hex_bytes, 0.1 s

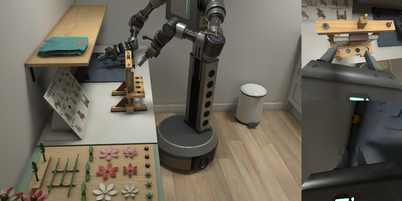R -383 868 2100, -90 44 -2, 38 80 46, 25. L -45 660 1569, -61 78 14, 22 -1 98, 82. Base. Camera 1734, 0 51 86, 100 -1 0

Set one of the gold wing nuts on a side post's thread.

8C47DE8A770C84F881C4D800800800800800800412800800800
